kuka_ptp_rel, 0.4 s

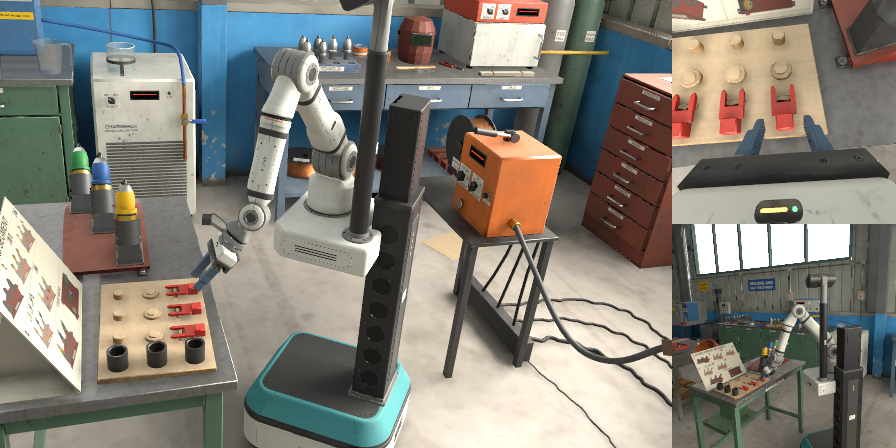R joints -81 35 126 -109 29 -30, 239 493 53, 51 36 -78, 58 -82 0, 55. Torso joints 486. Base. Camera -521 1813 999, 26 -85 -45, -94 -33 8

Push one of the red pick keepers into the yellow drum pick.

PTP_REL {A1 0.93, A2 2.93, A3 -1.03, A4 -4.84, A5 0.30, A6 3.96}
GRIP(45.7)
